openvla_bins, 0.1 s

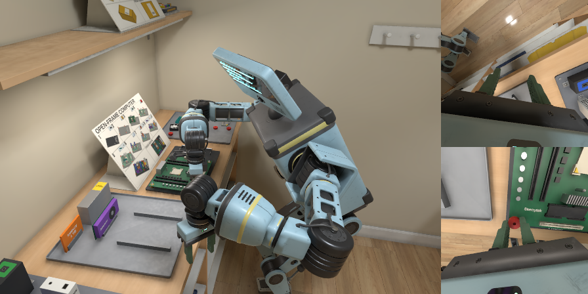R -97 155 1214, -2 87 50, -13 -49 86, 23. L -56 292 846, -2 87 49, -82 27 -51, 58. Base. Camera 786, 2 -87 -50

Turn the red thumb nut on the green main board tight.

128 128 128 127 165 149 0 128 128 128 128 128 128 133 128 128 128
